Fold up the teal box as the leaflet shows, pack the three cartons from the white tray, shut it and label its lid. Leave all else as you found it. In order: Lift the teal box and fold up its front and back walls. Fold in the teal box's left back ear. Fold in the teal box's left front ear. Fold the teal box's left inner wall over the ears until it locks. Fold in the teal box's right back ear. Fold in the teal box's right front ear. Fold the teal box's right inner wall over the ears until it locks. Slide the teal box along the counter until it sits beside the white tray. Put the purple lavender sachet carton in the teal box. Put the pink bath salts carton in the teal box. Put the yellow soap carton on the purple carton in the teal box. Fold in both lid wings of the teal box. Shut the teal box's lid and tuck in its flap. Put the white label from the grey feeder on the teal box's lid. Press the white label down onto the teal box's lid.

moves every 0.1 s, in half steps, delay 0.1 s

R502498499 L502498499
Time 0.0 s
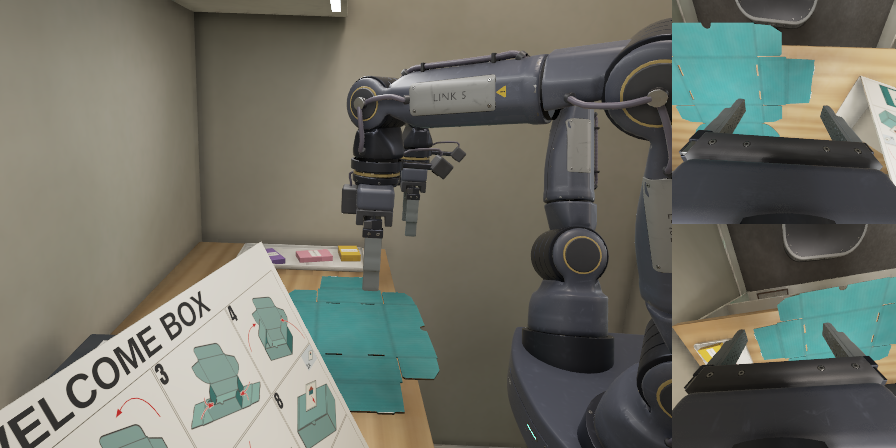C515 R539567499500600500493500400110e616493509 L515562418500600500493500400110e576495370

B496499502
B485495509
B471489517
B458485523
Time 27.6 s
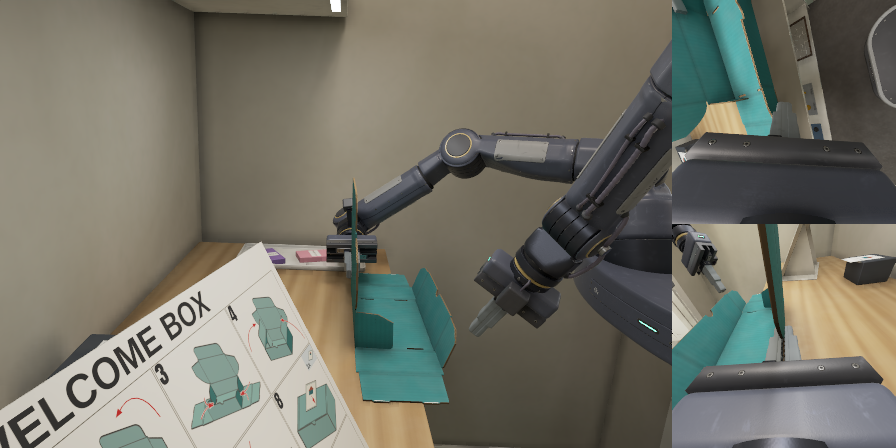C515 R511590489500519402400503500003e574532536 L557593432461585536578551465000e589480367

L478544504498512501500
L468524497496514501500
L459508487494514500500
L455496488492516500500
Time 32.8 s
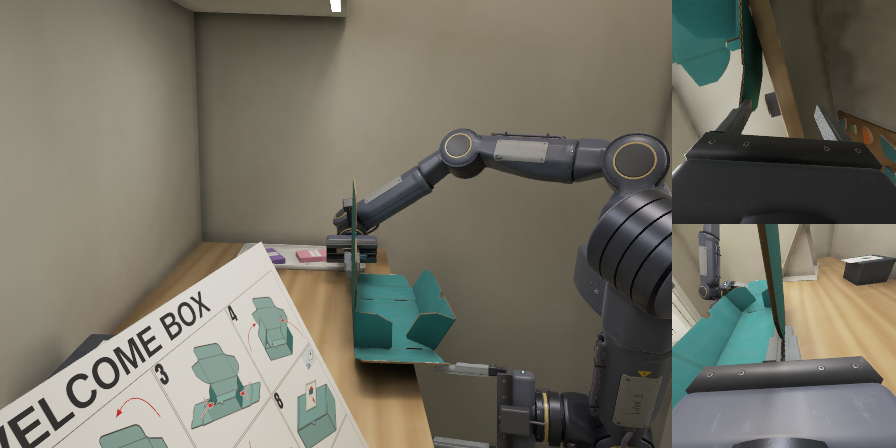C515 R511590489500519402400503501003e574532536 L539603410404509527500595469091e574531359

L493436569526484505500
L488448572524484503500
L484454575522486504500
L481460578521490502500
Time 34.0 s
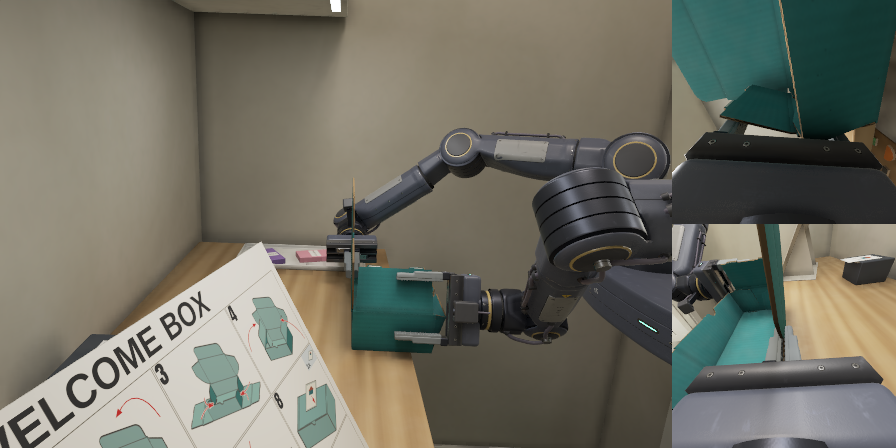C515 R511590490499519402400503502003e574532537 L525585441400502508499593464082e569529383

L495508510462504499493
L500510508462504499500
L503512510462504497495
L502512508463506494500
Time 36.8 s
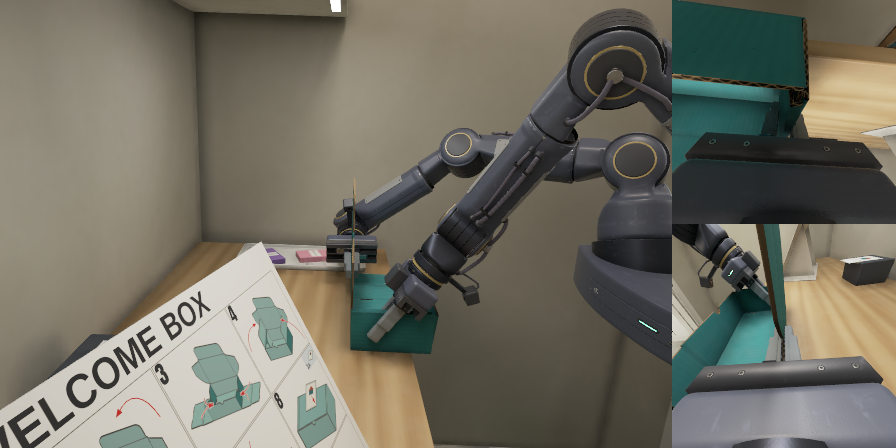C515 R511590489499519402400502501003e574532537 L518599441441581501498501400011e580488402

L502496499
hold
hold
L502508499
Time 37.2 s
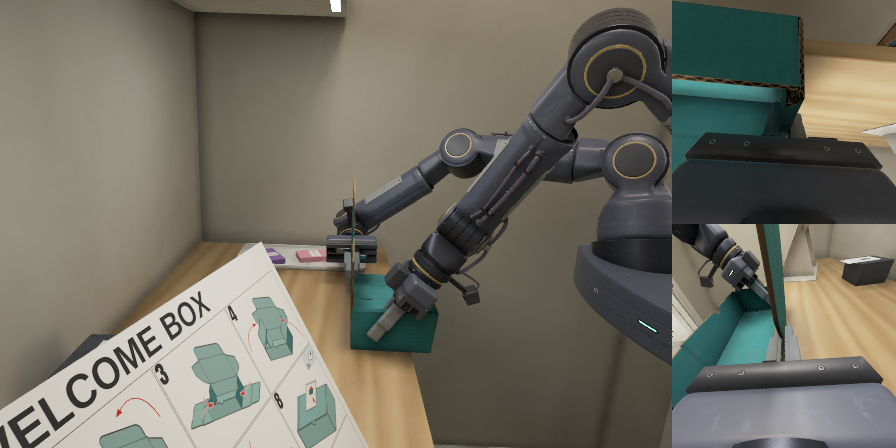C515 R511590489499519402400502501003e574532537 L518598441441581501498500400009e580488402

L502520499
L502530499
L502538499502498499500
L504534499
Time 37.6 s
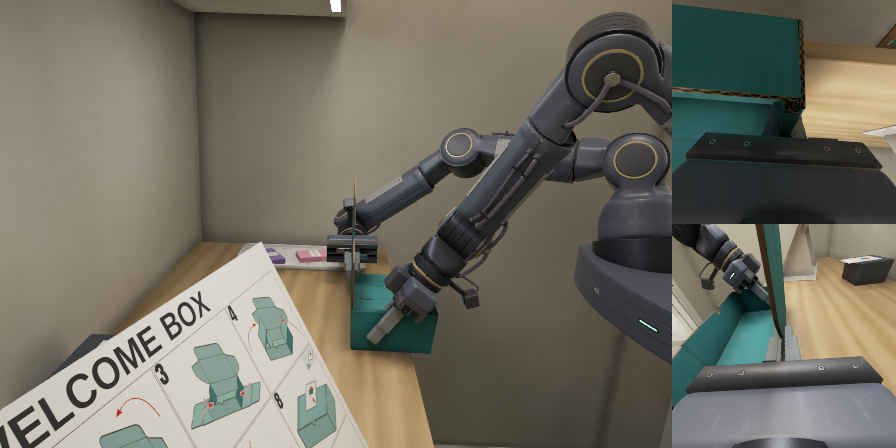C515 R511590489499519402400502501003e574532537 L518601441441581501498500400010e579490403

L504524499502498499510
L504522499500498500504
hold
hold
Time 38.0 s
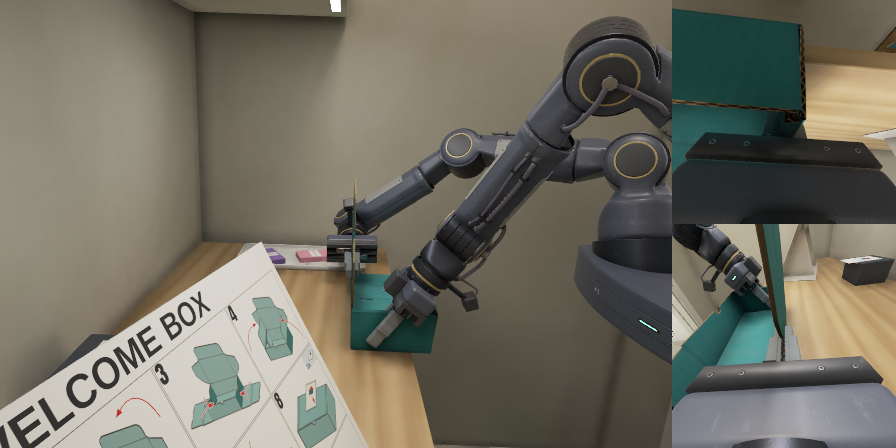C515 R511590489499519402400502501003e574532536 L518601441441581501498500400009e579490403

hold
hold
L502518499
L502520499
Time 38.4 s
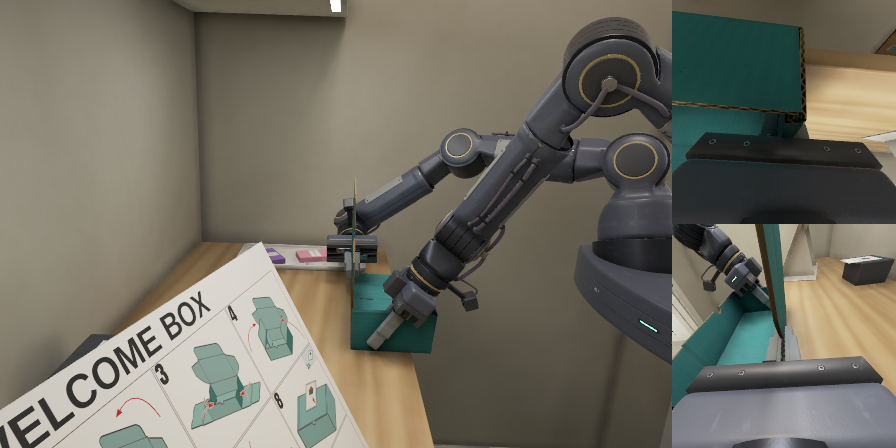C515 R511590489499519402400502501003e574532537 L518602442443582501498500400014e579491403

hold
L501506498
L501492498500498506497
L499490498
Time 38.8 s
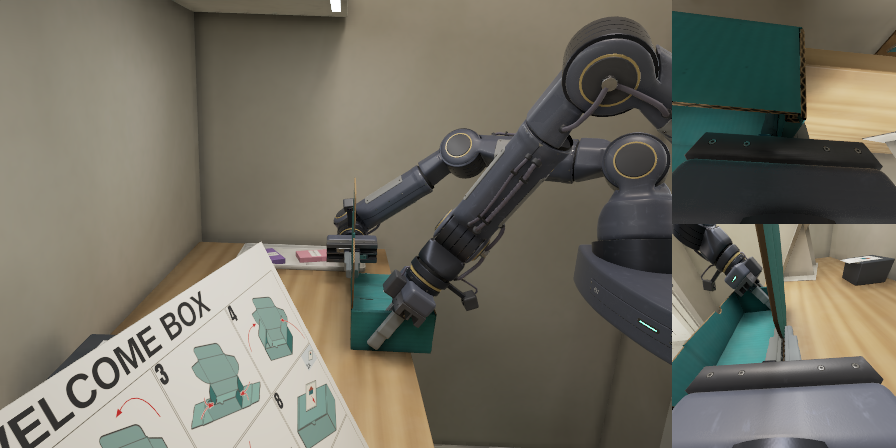C515 R511590489499519402400503501003e574532537 L518601441442582501499500400014e579490403

L502494499
hold
L504496499500500500497
hold
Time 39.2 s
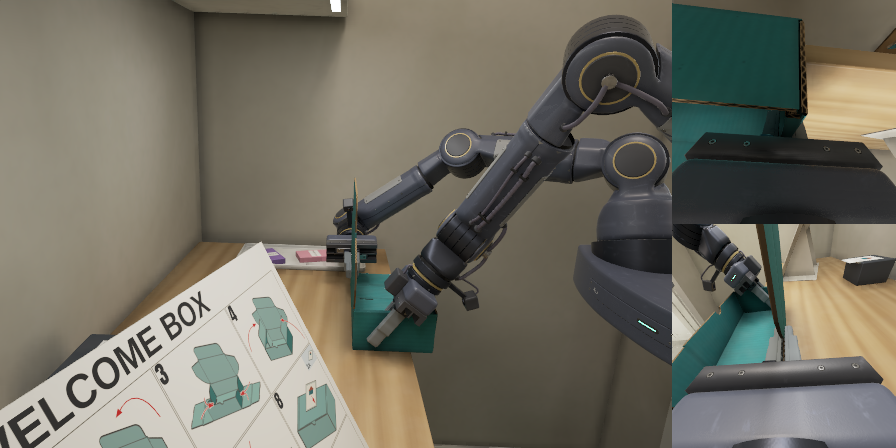C515 R511590489500519402400503501003e574532536 L518601441441581501499500400009e579490403

L502498499
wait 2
R503500497502500499517 L502498499500500500495
L502498499500500500495
L502498499500500500495
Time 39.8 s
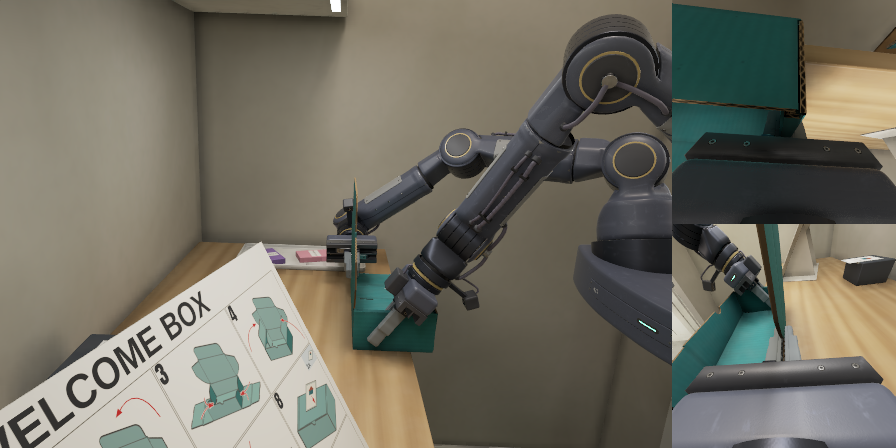C515 R511590489500519402400503501003e574532537 L518601441441581501499500400009e579490403

hold
hold
hold
R501498518504500501500
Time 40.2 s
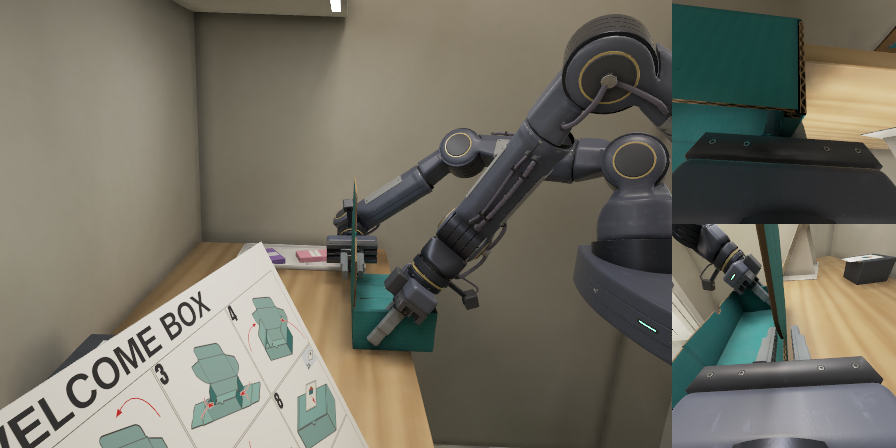C515 R511590489500519402400503501020e574532536 L518601442441581501499500400009e580490403

R502500551511500503500
R504502570520500505500
R504502563526500503500
R503502553532500501500
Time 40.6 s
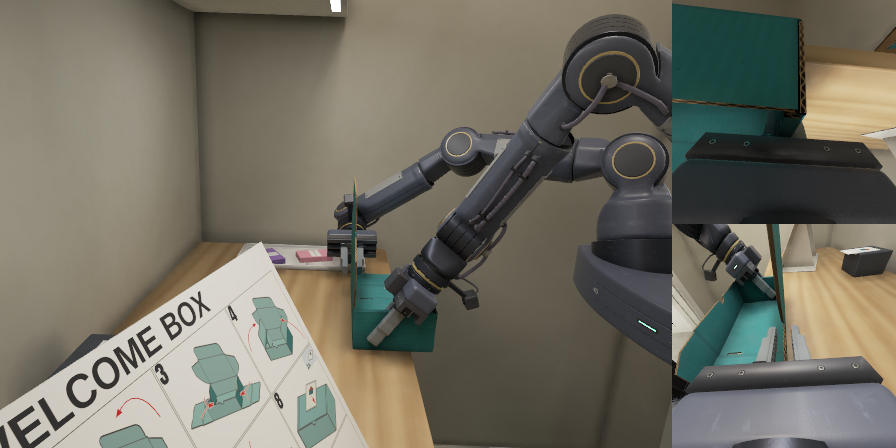C515 R511591501499530405400501501020e575529539 L518601442441581501499500400009e579490403

R501502548535500500500
R495504541537500500480
R486506531540500501500
R478510511535500500500
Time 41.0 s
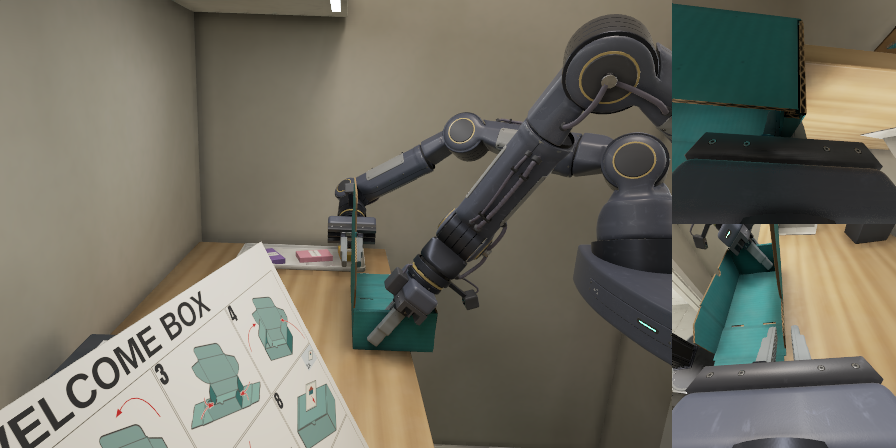C515 R510592511499554416400500501019e575520537 L518601442441581501499500400009e579490403

R477516486527500500500
R485520469519500501500
R497518461513502502500
R514512469509508508500
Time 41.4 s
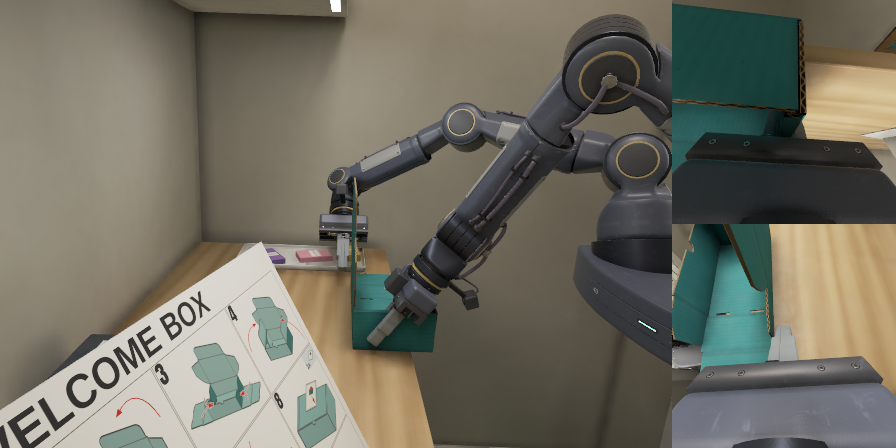C515 R506596508499568427400500501000e572515531 L518601442441581501499500400009e579490403

R532504489507516517500
R544498500511520522500
R546496495515520523500
R542494486519520522500
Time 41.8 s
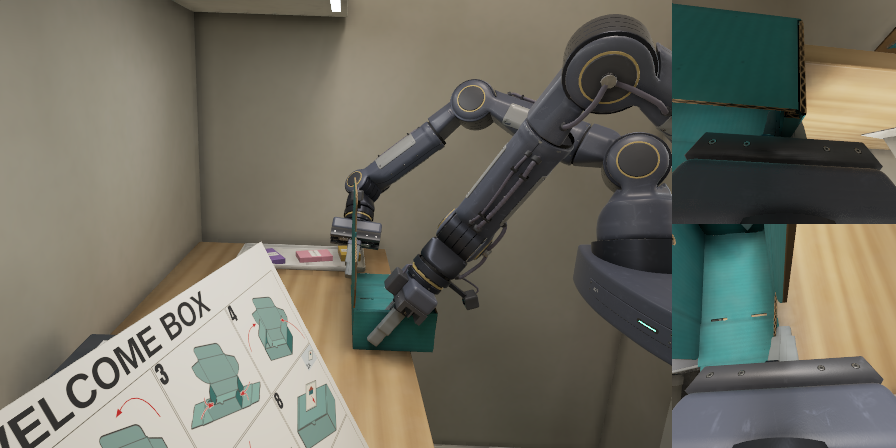C515 R512597505482572433402487513000e581498537 L518601442441581501498500400009e579490403

R537492477523518520500
R531490472526514519500
R525490466530510516500
R519490459532508516500
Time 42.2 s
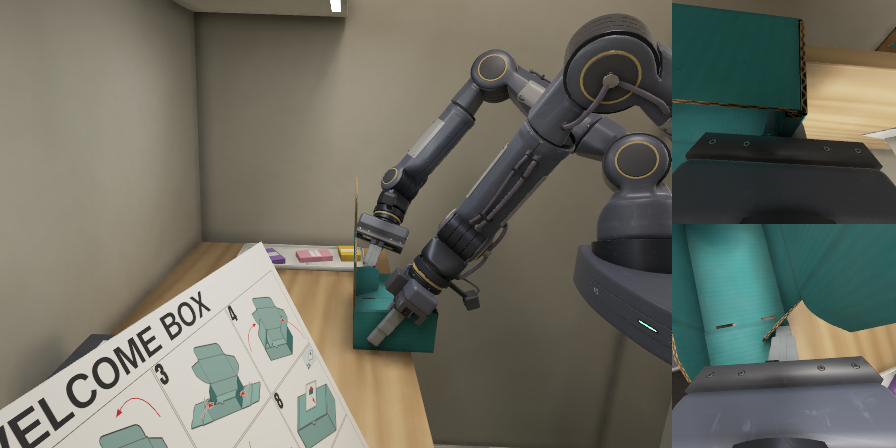C515 R519596500462578451407468521000e589486536 L518601442441581502498500400009e579490403

R513490452534508515500
R503492453533506513500
R490494451531504512500
R478498459524504512500
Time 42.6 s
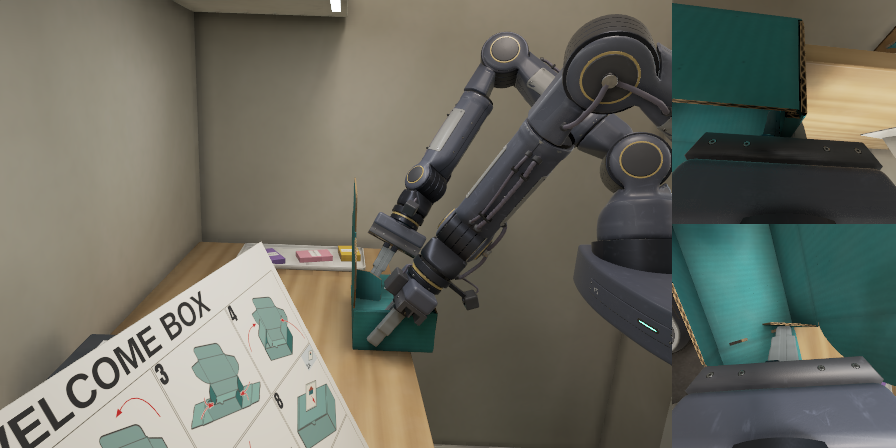C515 R521594491451583473413454516000e587480526 L518601441441581500499500400009e579490403

R469502465517502510500
R483492476510498507500
R519470478507494504500
R549448490505486503500
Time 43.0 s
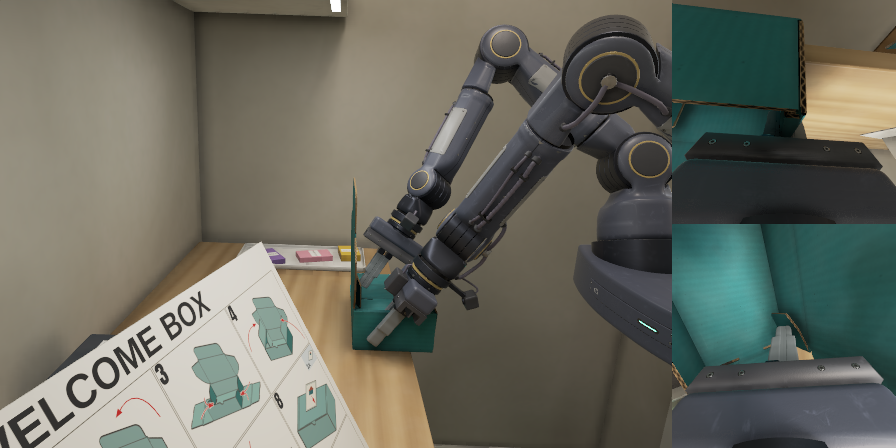C515 R517593485446583483416447510000e585477518 L518601442441581500499500400009e579490403

R562434507504480499500
R570444527503478497500
R581464543503476497500
R589484555503474497500
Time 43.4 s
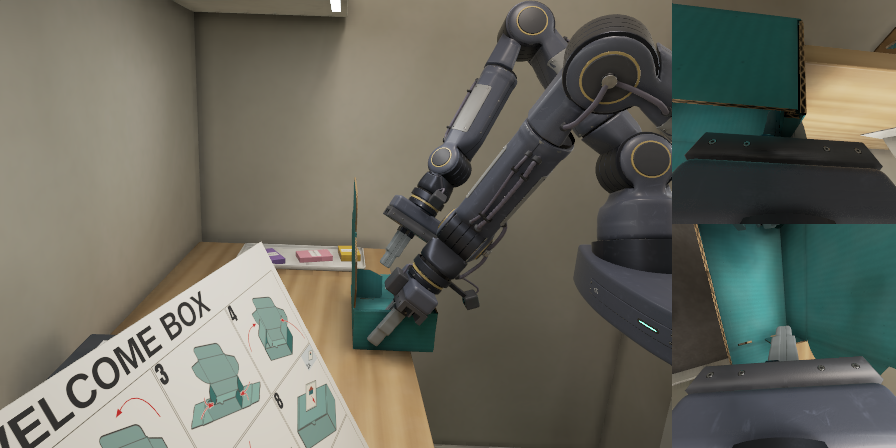C515 R531581488449583478415447496000e600465523 L518601442441581501499500400009e579490403

R590494557501474498500
R590510551501476498500
R588528543501476498500
R572540531502476499500
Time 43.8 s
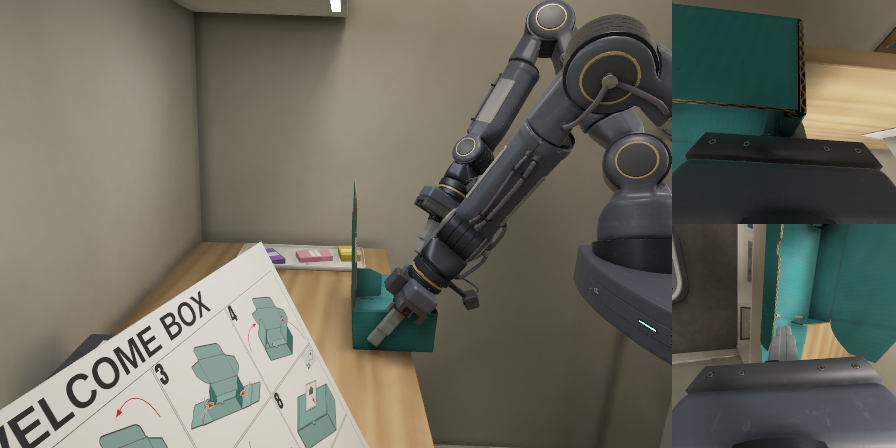C515 R550582500456585471417449479000e615467539 L518601442441581501499500400009e579490403

R545546518500480500500
R516550504500482500500
R492552494502484499500
R479546492504486501500
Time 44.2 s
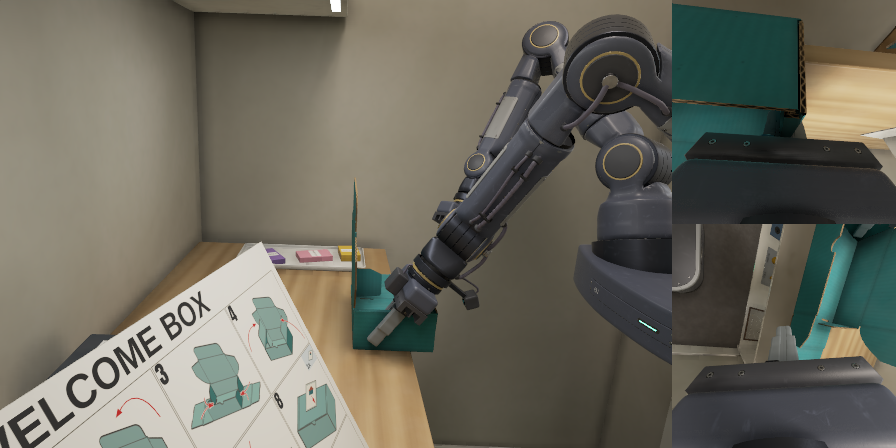C515 R558592503461585464421449466000e613477549 L518601442441581501499500400009e579490403

R470536496504486501500
R462524505506486500500
R454510513508484500500
R450500508510482499500
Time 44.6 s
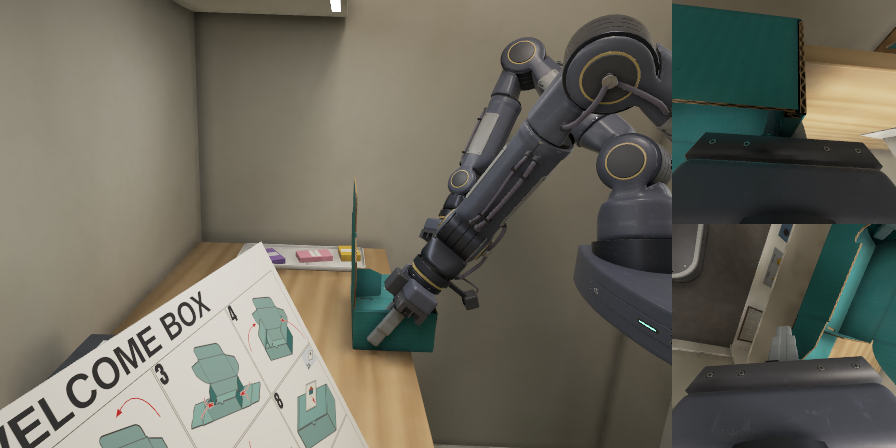C515 R550600503464586463426450455000e603482546 L518601442441581501499500400009e579490403

R449498498512480499500
R451500483515478496500
R456502471517474493500
R467504460516472491500
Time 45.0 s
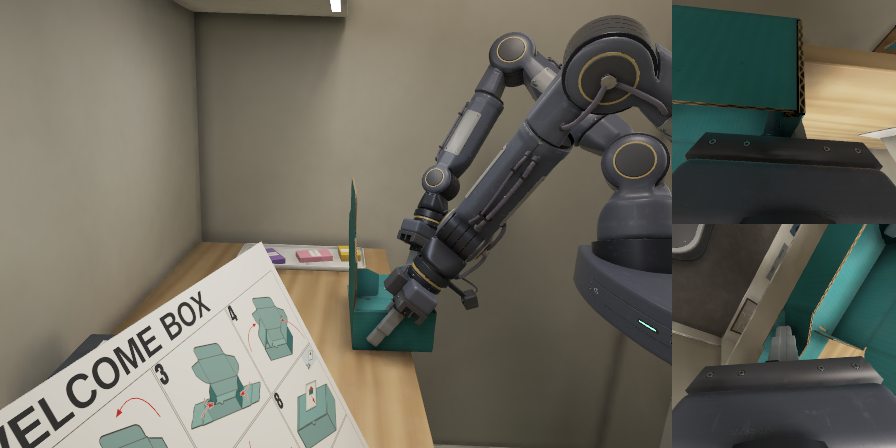C515 R539600502473590467433457439000e592479533 L518601441441581499500500400009e579490404

R478504452516472489500
R494504445513472488500
R510502441510470485500
R524498447506472486500
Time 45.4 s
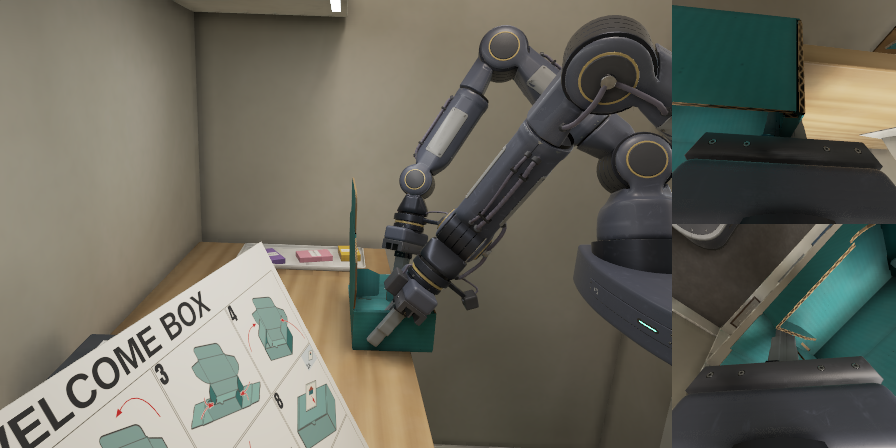C515 R535601492488595472445470422000e583479517 L518601441441581500499500400009e579490403

R533494455504478491500
R531478470499484496500
R513452488497490503500
R502434501499492511500
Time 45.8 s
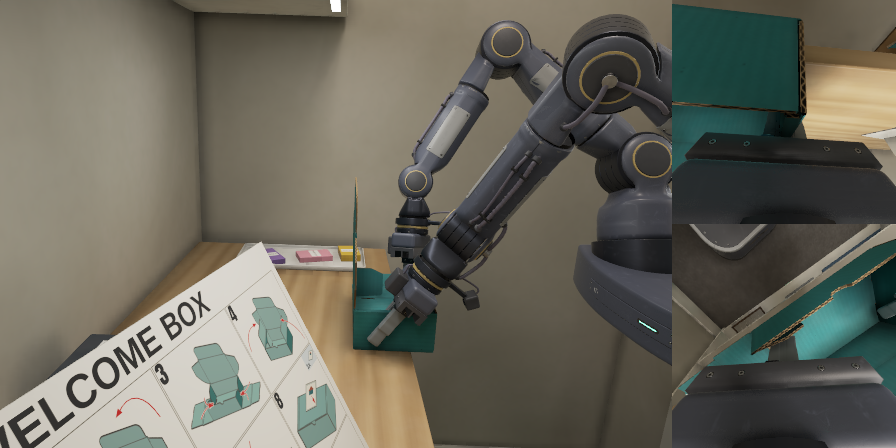C515 R540598484497596472456474414000e585475514 L518601442442581501498500400009e579490403

R501430510506492519500
R501434518508494527500
R506446521509496531500
R510464526511496532500
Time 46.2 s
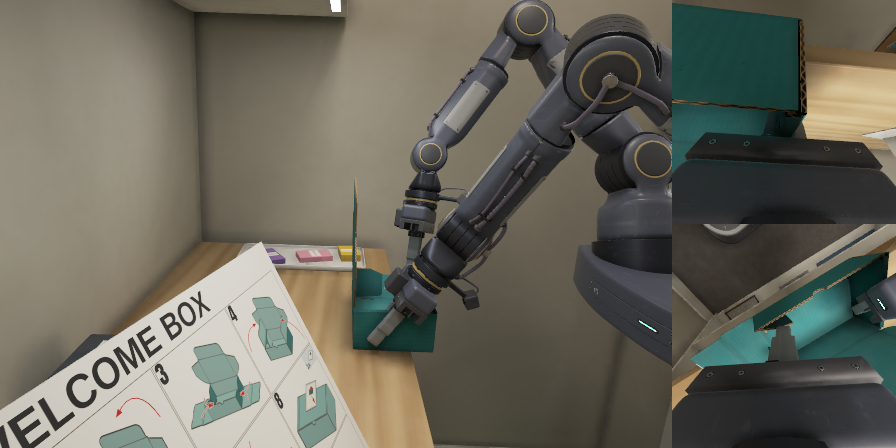C515 R540584487483595475465471411000e598464515 L518601441441581501499500400009e579490403

R514482527511498532500
R517490528511498532500
R520494527511498532500
R520496527510498533500
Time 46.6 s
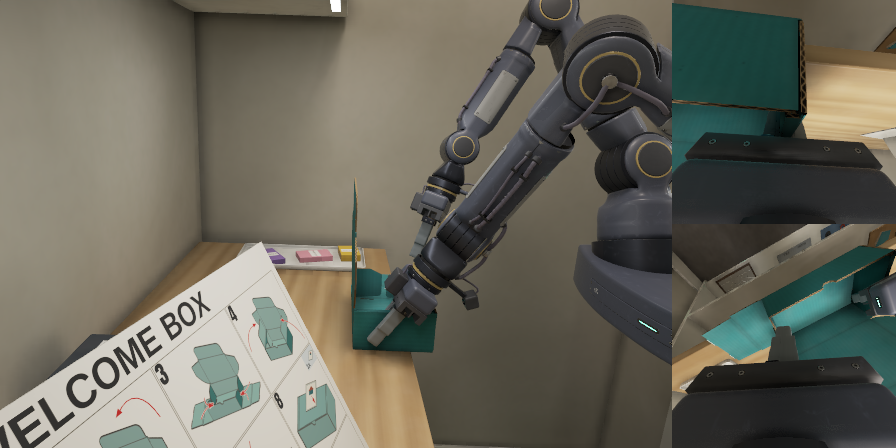C515 R543580493460590483474471408000e605459515 L518601442441581501499500400009e579490403

R520496527509498531500
R520500527506500529500
R520506525500500529500e489516526
R521512523496500528500e478530540
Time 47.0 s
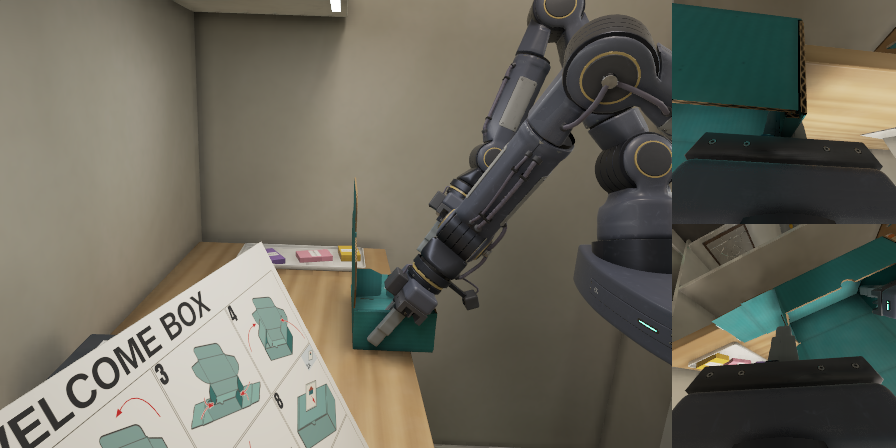C515 R547580499441579487482471406000e606460520 L518601442441581501499500400009e579490403

R523518520489500526500e472542554
R523524520482500524500
R524530518478500523500
R523532516475500522500
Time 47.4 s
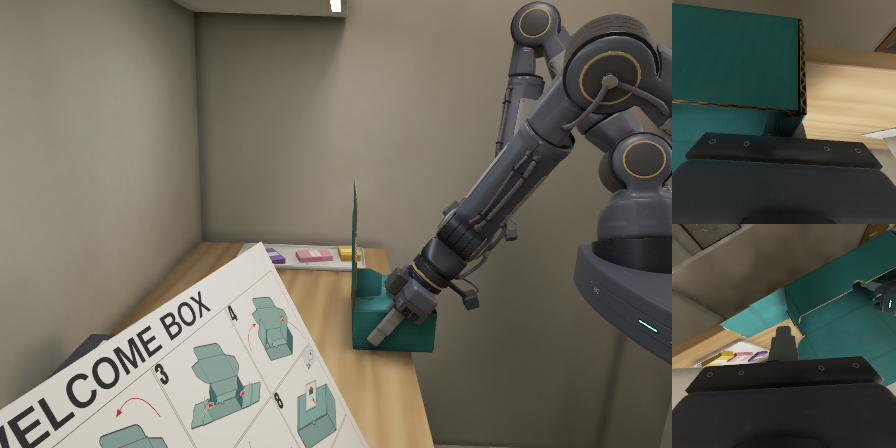C515 R552585504427565480488459410000e600472533 L518601442441581501499500400009e579490403

R523532514473500520500
R518524511478500517500
R512512505
R504502501497500503500
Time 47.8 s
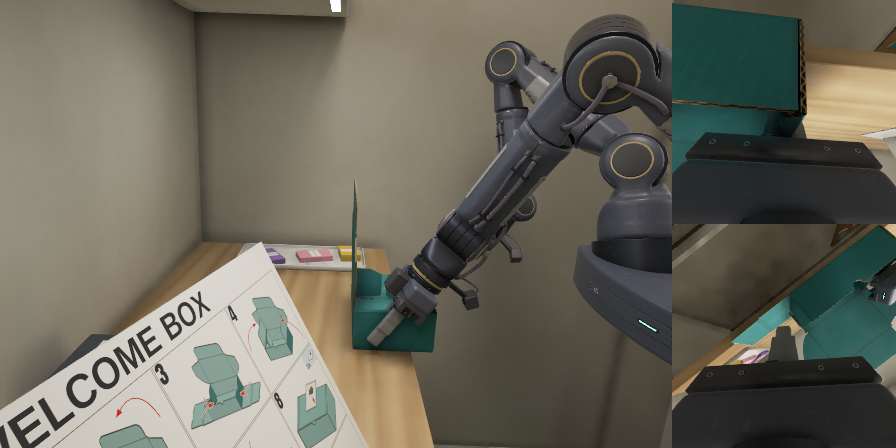C515 R556591507419551470495443418000e597486545 L518601442441581501499500400009e579490403

hold
hold
R499534525489502505540
R496568551480506510540
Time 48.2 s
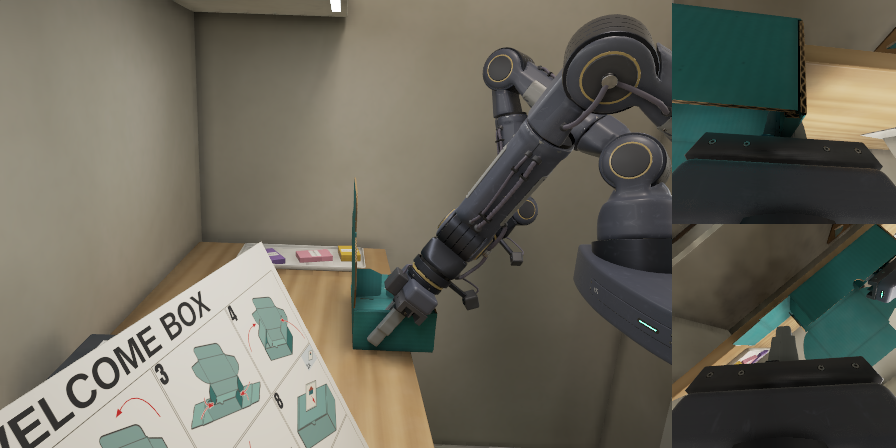C515 R556591508419549469496442419000e597490548 L518601441441581501499500400009e579490403

R496584566474506512540
R495580562474506512540
R494578558474506512540
R487572554474508512540
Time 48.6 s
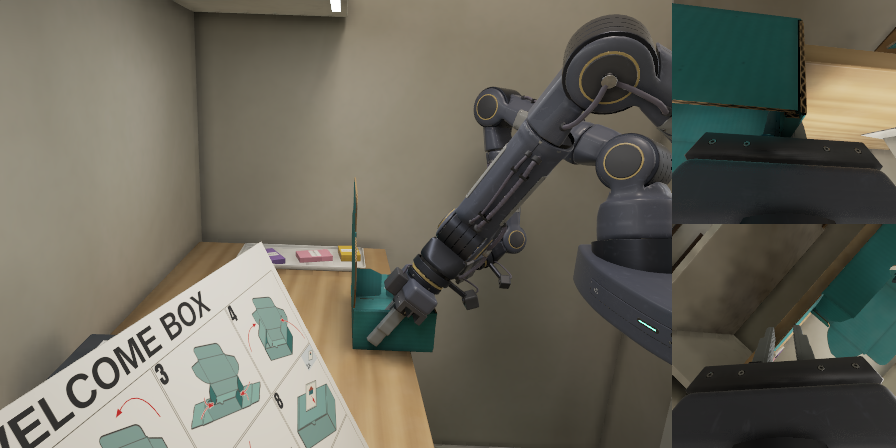C515 R554610521414536465498427432041e598516560 L518601442441581501499500400009e579490403

R469556544474510510540
R451538533472514510529
R447506518476514509500
R453476503479512506500
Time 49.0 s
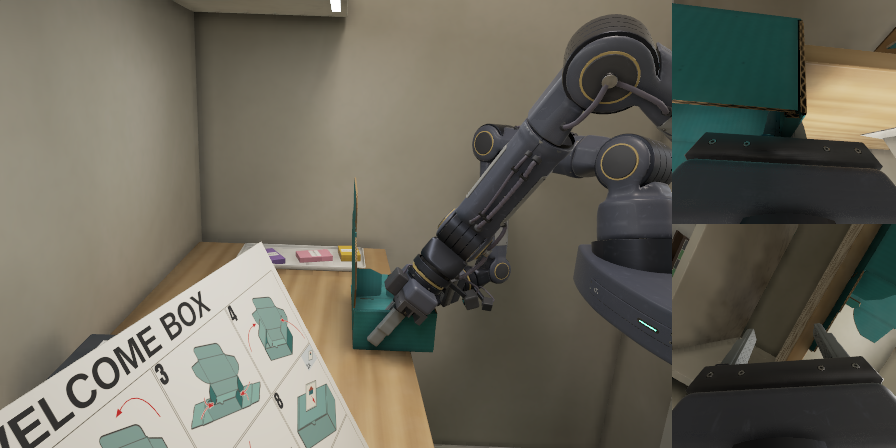C515 R546621530408521466500414449091e600532562 L518601442441581501499500400009e579490403

R470440490481512506500
R491418478479512506500
R500412465476514505500
R501418452474516505500
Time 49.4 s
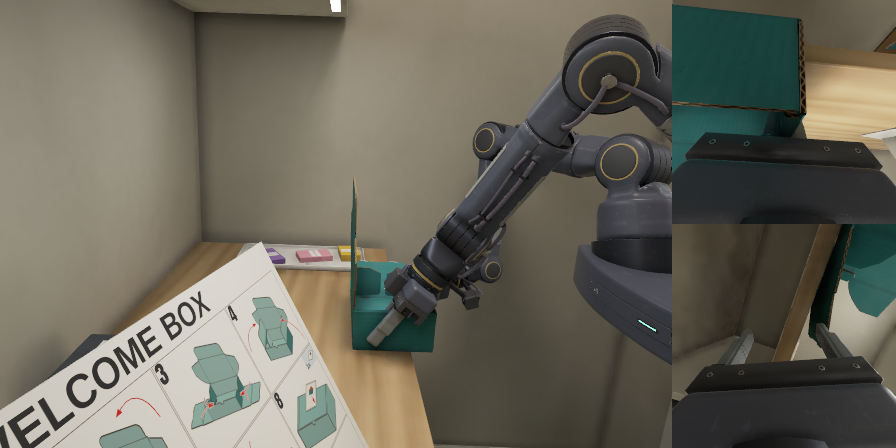C515 R541607528405512472499407464091e601523563 L518601442441581501499500400009e579490403

R497426440475518507500e494484495
R492434431474518505500e487498491
R486444423476516505500e478510488
R485454421478514504500e470524482
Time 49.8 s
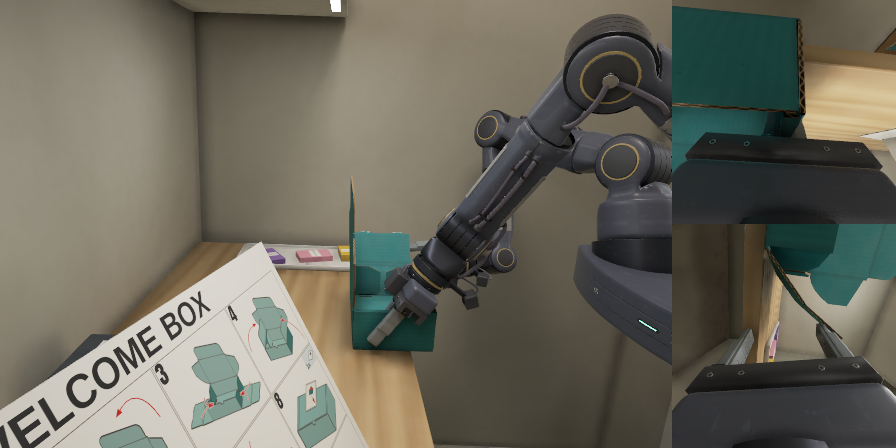C515 R539592514401504484499402483091e599522561 L518601441442581501500501400009e579490403

R483462420478510502500
R481466422482506501500
R482478445502506501500
R483492470525504501497
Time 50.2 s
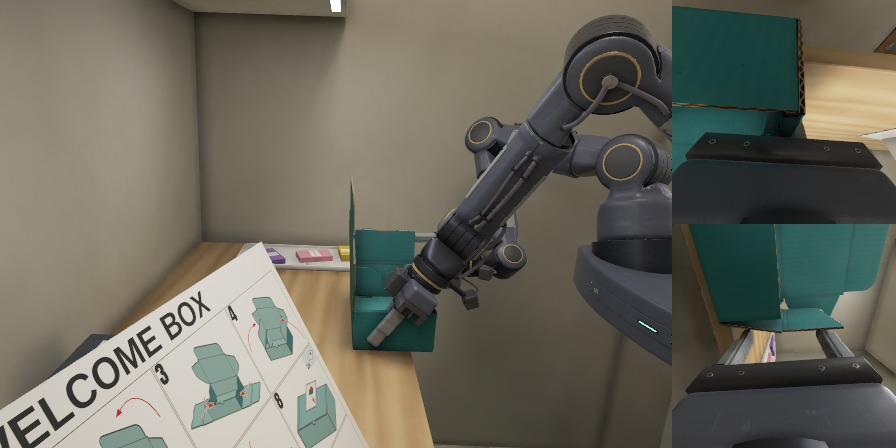C515 R535585498400501491499400496091e591527556 L518601442441581501499500400009e579490403

R476496482536502502500
R466498485538502501495
R462502484538502501500
R464504483539502499494
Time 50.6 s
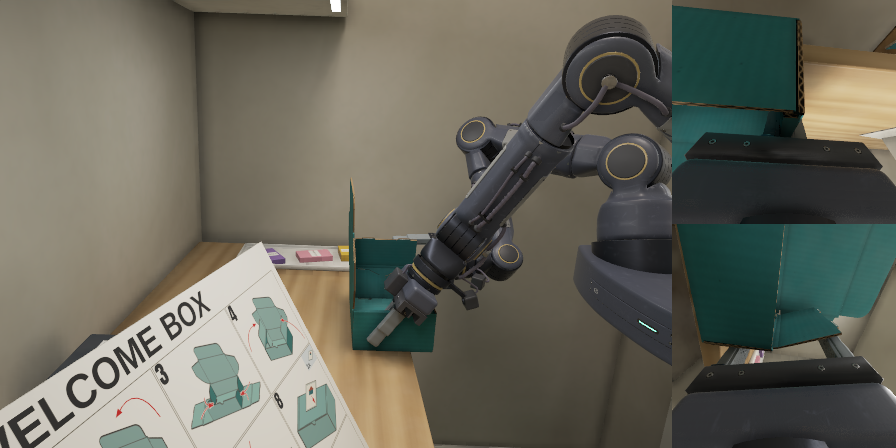C515 R529584494400502494500404471086e584525549 L518601441441581500500500400009e579490403

R479506485539498497500
R494508487539496497494
R501510489537496498500
R501512489536494496494
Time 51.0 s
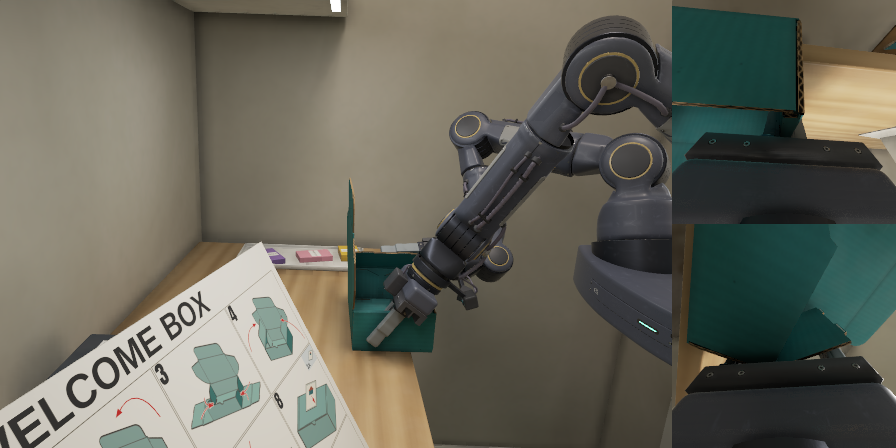C515 R525586492400505494499417445076e579522543 L518601441441581499500499400009e579490403

R501514489536492494500
R504514491535490490492
R504514493533488486500
R504512493531488485492
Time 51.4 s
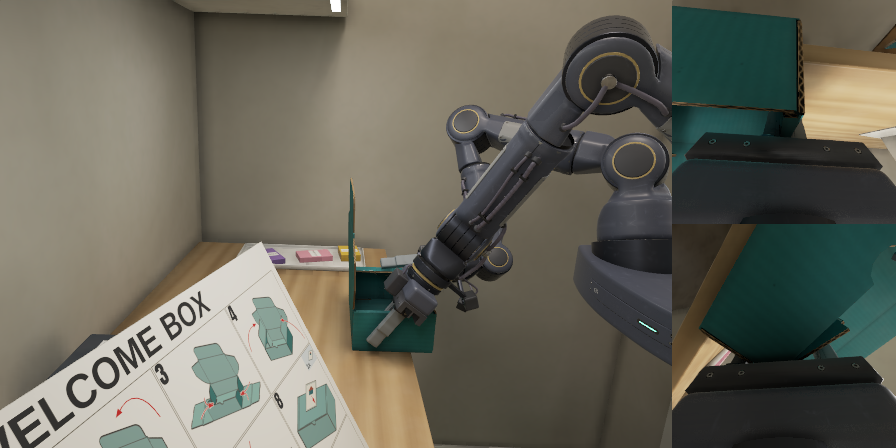C515 R525589491401512491499434424062e577516539 L518601441441581500500499400009e579490403

R505514496530486481500
R505514496529484477490
R506516500526486476500
R508514498526488474490
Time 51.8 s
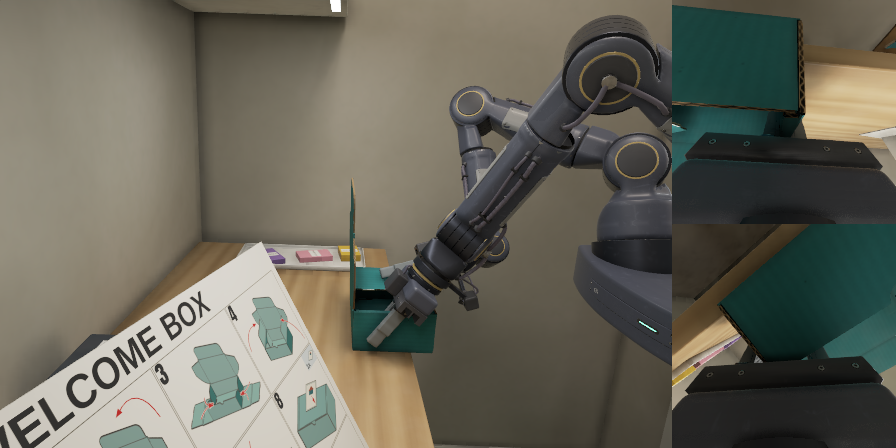C515 R525591491405529486499453412046e578504535 L518601441441581500499499400009e579490403

R507514502526490476500
R506514500529492477495
R507514502528494475500
R506512500523494472500
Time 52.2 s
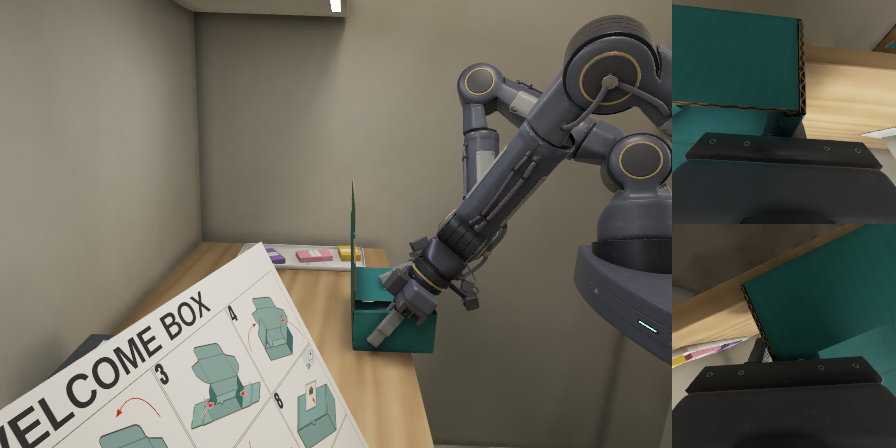C515 R525594491412547488499473404034e578493528 L518601441441581500499499400009e579490403

R506510498518494470500
R504510499515494466500
R495512497517494466500
R482514497520496467503
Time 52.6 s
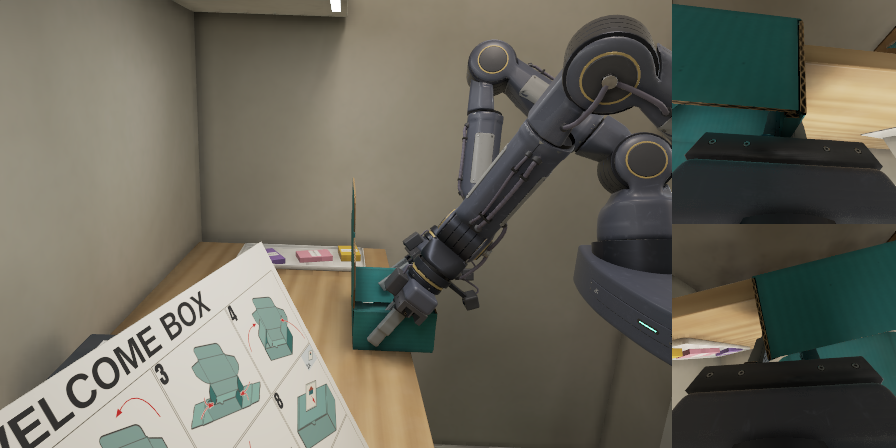C515 R526596491426567492499487401034e581482518 L518601442441581500499500400009e579490403

R470516496519498472500
R462514499516500477474
R473506508509500487500
R490496517
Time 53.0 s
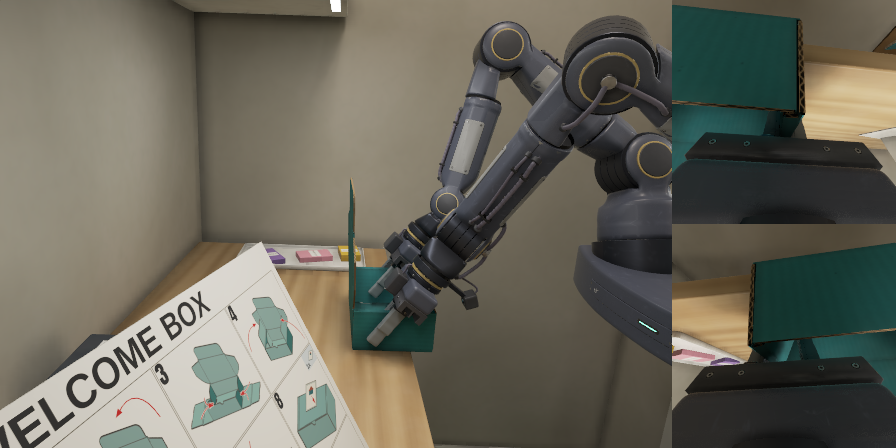C515 R519600491441581500499500400037e579479503 L518601442441581500500500400009e579490403

R501494518
hold
R501498502
R499492498
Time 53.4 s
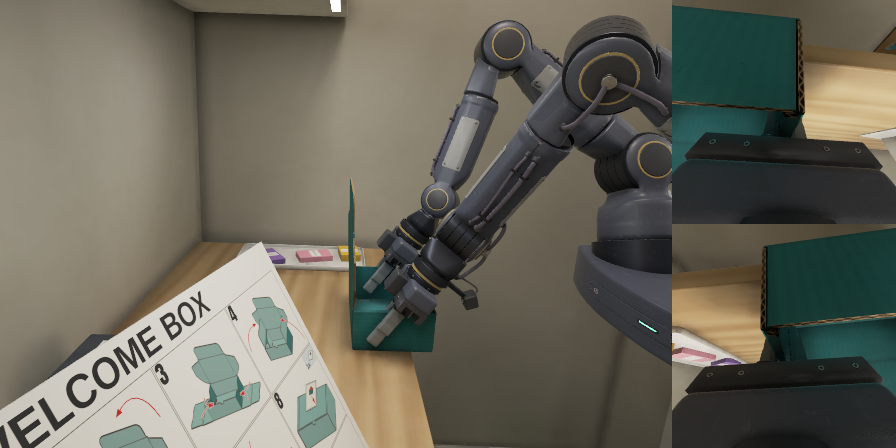C515 R519599494441581500500499400010e580478506 L518601441441581500500500400009e579490403

hold
R501496498502502499497
hold
hold
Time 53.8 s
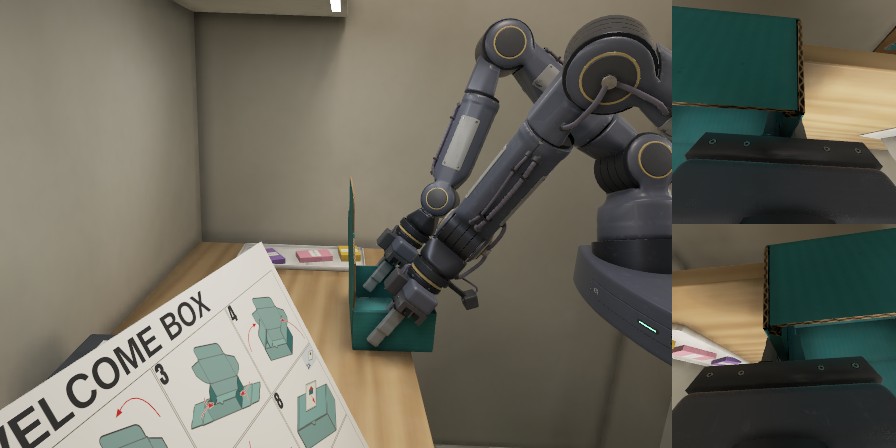C515 R519598494442581501499500400009e580477504 L518601441442581500500500400009e579490403

hold
hold
R499510498 L502498501501504502507
R501522498
R502528499
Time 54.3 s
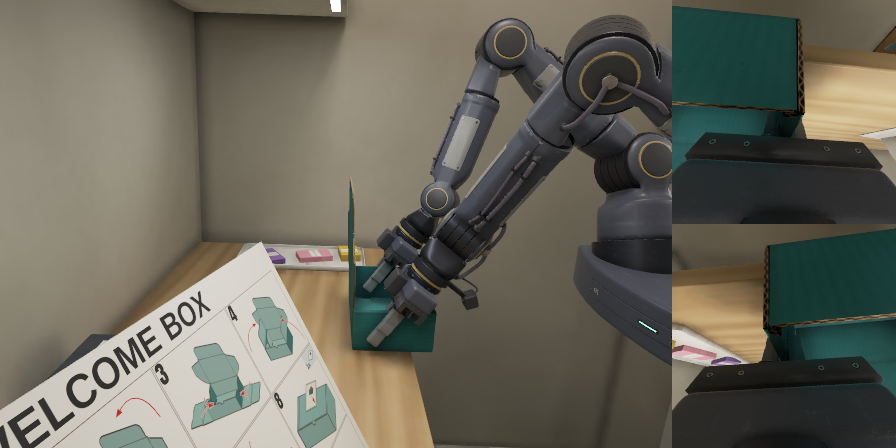C515 R519599494441581500500500400010e579479505 L518601441441581500500500400009e579490403

R502534499
R502528499500502500500
R502522499500502500504
hold
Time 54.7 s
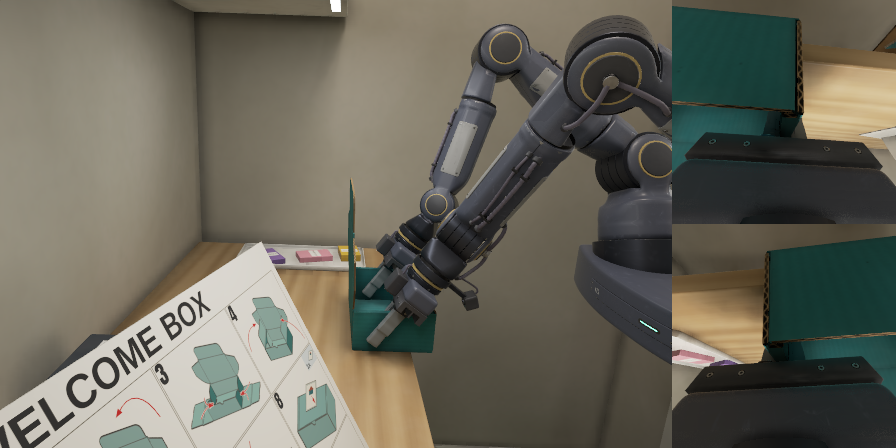C515 R519601494441581500500500400010e578480505 L518601441441581500500500400010e579490403

hold
hold
R502518499 L503498503502502499510
R500522500 L503498503500502500504
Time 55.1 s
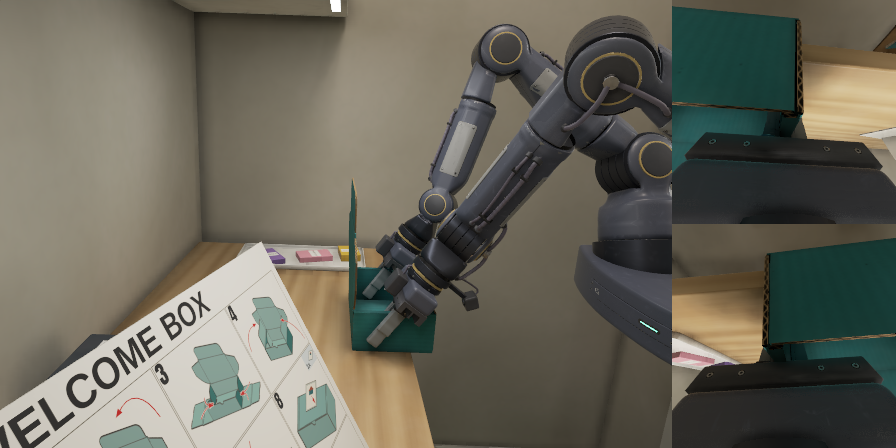C515 R519602494443582500500500400014e578480504 L518601441441581500499500400010e579490403

hold
R500506500 L503506503
R500492500500502506497 L503514503502502499500
R500490500 L502520499
